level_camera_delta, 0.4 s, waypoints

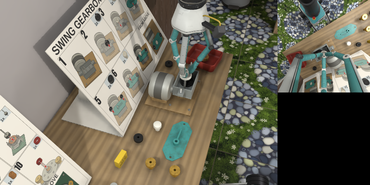R 93 538 549, 0 100 0, -99 0 -15, 8, tips 0 -10 199, 10 5 199, -9 5 199. Camera 648, -5 75 66, 100 6 0

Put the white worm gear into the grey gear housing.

R500512500500500500492t500509496i487493494m512494495
